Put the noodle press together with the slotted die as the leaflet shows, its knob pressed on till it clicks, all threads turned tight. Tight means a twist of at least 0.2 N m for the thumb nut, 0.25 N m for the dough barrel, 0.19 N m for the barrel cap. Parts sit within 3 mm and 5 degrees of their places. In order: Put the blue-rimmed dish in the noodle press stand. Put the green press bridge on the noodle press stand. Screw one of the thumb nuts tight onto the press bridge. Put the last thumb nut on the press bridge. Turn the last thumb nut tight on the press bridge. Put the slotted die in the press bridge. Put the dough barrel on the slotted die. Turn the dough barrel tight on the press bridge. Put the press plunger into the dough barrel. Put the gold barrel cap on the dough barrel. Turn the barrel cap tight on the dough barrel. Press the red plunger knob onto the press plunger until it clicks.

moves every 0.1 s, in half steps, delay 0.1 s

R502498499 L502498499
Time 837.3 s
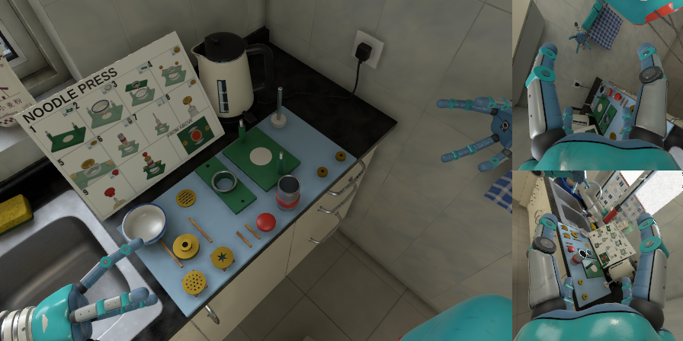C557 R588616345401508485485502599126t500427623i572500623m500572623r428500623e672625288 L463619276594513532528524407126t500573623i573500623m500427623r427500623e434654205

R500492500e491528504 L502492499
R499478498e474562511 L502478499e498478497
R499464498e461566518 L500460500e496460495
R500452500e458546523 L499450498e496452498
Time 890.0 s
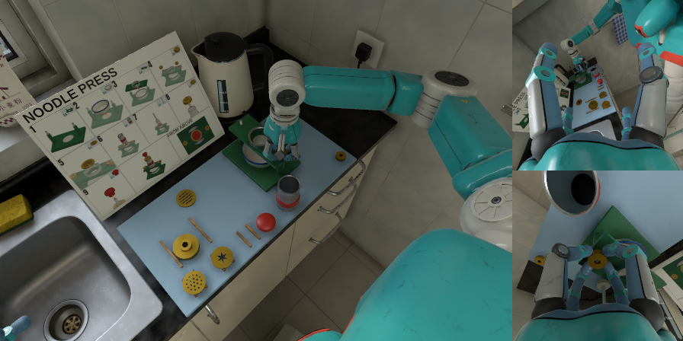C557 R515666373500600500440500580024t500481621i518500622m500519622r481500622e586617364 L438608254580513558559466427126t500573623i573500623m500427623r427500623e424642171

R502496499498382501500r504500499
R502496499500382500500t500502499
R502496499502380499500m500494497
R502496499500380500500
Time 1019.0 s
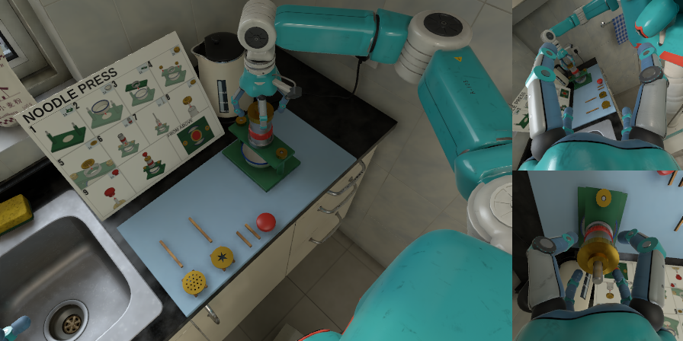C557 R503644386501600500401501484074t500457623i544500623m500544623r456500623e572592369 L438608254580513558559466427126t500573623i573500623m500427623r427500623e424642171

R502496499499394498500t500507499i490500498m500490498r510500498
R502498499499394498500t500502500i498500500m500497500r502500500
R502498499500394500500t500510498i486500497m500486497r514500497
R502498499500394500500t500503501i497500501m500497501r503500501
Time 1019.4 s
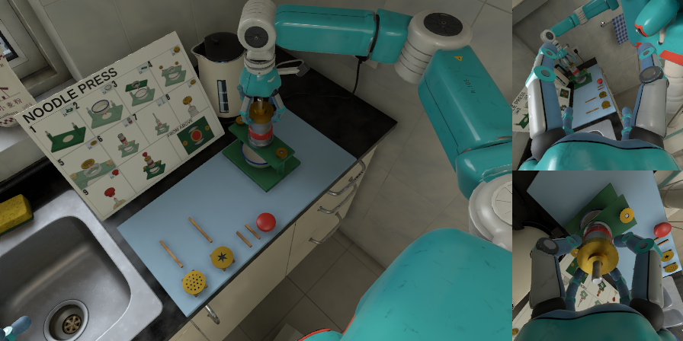C557 R503644386500600500443500418060t500463623i537500622m500536623r463500622e572592369 L438608254580513558559466427126t500573623i573500623m500427623r427500623e424642171

R502496499499394498500t500504501i496500501m500501501r501500501e500494500
R502496499499404498500t500503500i494500499m500493499r506500499
R502496499500442500500t500513496i481500494m500479493r520500493
R502498499500480500500t500521492i470500487m500468486r532500487
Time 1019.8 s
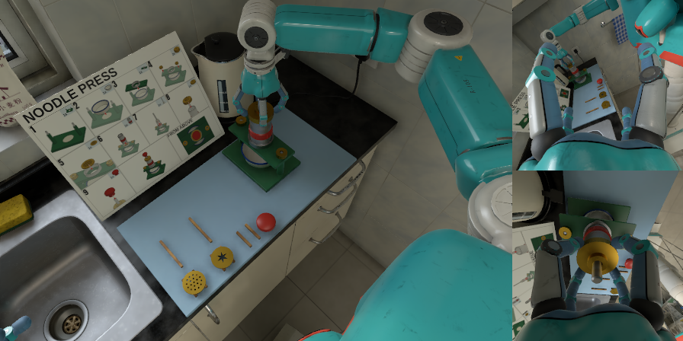C557 R503644386501600500516500401056t500466623i534500623m500535623r465500623e572591369 L438608254580513558559466427126t500573623i573500623m500427623r427500623e424642171

Rt500522491i469500486m500467485r533500485
R502496499m500468486r532500486
hold
hold
R502494499t500520492
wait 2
R503494498501544502500
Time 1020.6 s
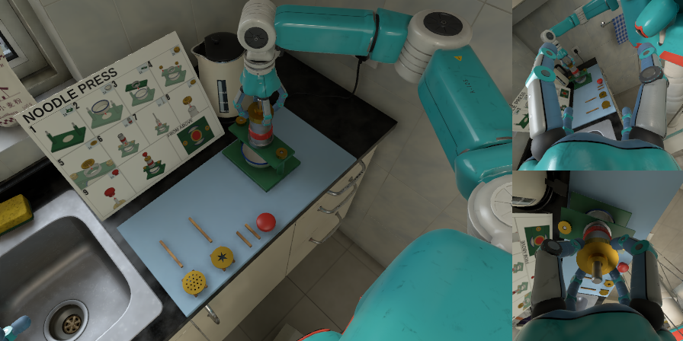C557 R503644386501600500525500403052t500468623i532500622m500533622r467500622e572591369 L438608254580513558559466427126t500573623i573500623m500427623r427500623e424642171

R503494498501588502500
R502494499501604502500
R502494499501606502500e500498500
R502494499501606502500
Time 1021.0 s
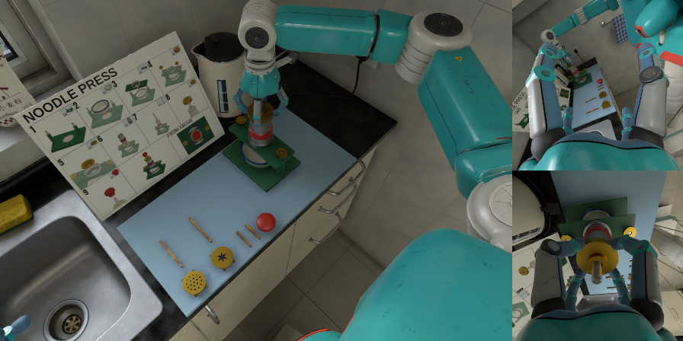C557 R503644386500600500474500404052t500468623i532500622m500533622r467500622e572592369 L438608254580513558559466427126t500573623i573500623m500427623r427500623e424642171

R502494499501606502500
R502494499502606499500e500494500
R502494499502608499500
R502494499503608500500
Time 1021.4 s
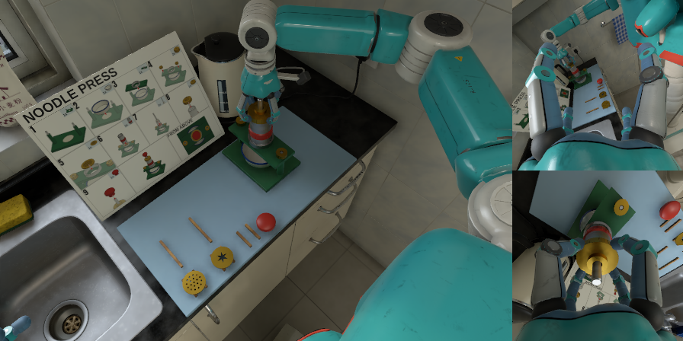C557 R503644386500600500413500452052t500468623i532500622m500533622r467500622e572591369 L438608254580513558559466427126t500573623i573500623m500427623r427500623e424642171

R502494499503606500500
R503494498501606502500
R503496498503606500500
R502494499503606500500e500494500
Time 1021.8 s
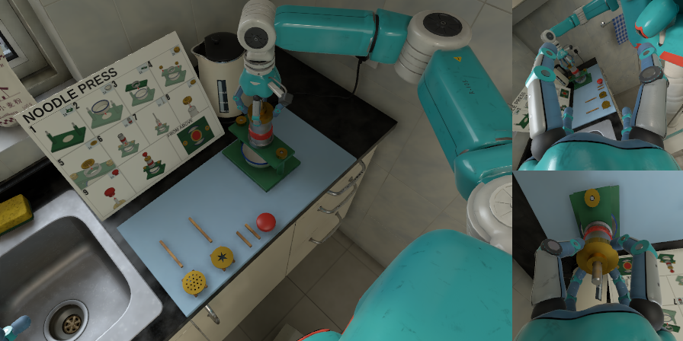C557 R503644386500600500402500520052t500468623i532500622m500533622r467500622e572592369 L438608254580513558559466427126t500573623i573500623m500427623r427500623e424642171

R503494498503606500500
R503496498503606500500
R503496498502606499500
R503494498502606499500
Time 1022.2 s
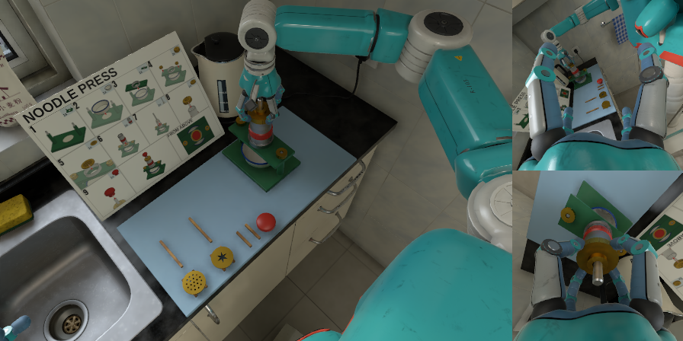C557 R503644386500600500455500589052t500468623i532500622m500533623r467500622e572591369 L438608254580513558559466427126t500573623i573500623m500427623r427500623e424642171

R503496498503606500500e498492501
R503496498503608500500
R503494498501606502500i470501487m499469486r531501486
R503496498500606500500i470501487m499468486r531501486
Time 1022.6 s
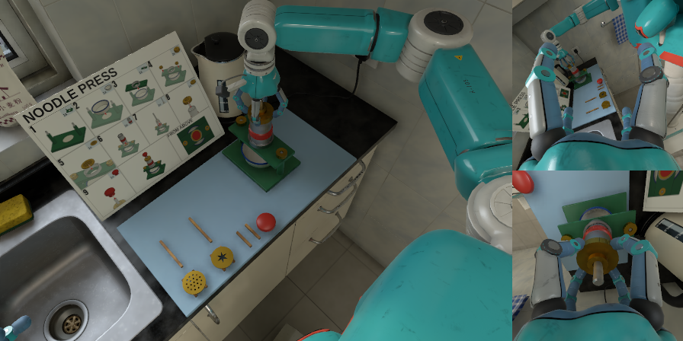C557 R503645386500600500533500595052t500468622i532500622m500533623r467500622e572591369 L438608254580513558559466427126t500573623i573500623m500427623r427500623e424643171

R503496498502606499500t500516494i477501491m499475491r524501491
R503496498502606499500t500505499i492500498m500491498r509500498
R503496498502592499500t500499500i501500500m500501500r499500500
R503496498500518500500t500498500i502500500m500502500r498500500e500494500
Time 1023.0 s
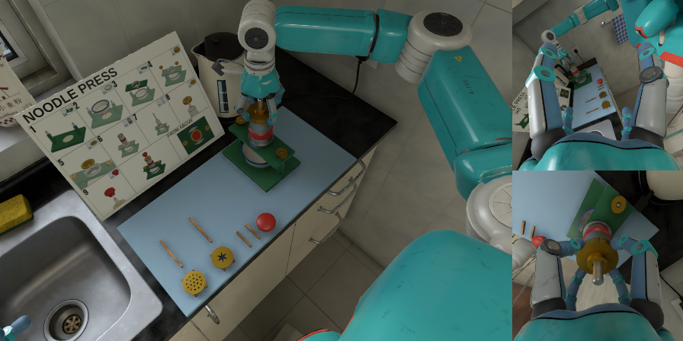C557 R503645386500600500590500543053t500467623i533500622m500533623r466500623e572592369 L438608254580513558559466427126t500573623i573500623m500427623r427500623e424642171

R503496498500438500500t500497500i503500500m500503500r497500500
R502496499499402498500t500497500m500503500r497500500
R502498499499394498500i502500500
R500498497499394498500r499500500
